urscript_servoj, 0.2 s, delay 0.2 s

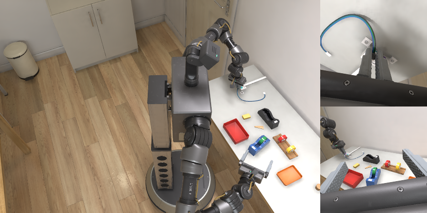R joints -30 59 16 137 -23 16 -129, 376 -259 1107, 53 84 -7, 85 -52 10, 110. L joints 72 62 -103 122 -65 -38 14, 411 401 870, 26 11 -96, -74 66 -13, 9. Torso joints 815. Base. Camera -26 -902 2415, -5 59 -80, 100 2 -5
servoj([-0.5314, 1.0358, 0.2781, 2.3869, -0.4021, 0.2791, -2.2494]) # right
rq_move(0) # right
servoj([1.2528, 1.0859, -1.7977, 2.1270, -1.1319, -0.6702, 0.2403]) # left
rq_move(235) # left
set_torso([0.815])
set_base([0.000, 0.000, 0.0000])

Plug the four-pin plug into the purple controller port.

servoj([1.2490, 1.1443, -1.7977, 2.0268, -1.1142, -0.4495, -0.1476]) # left
rq_move(245) # left
set_base([0.000, 0.000, -0.0004])
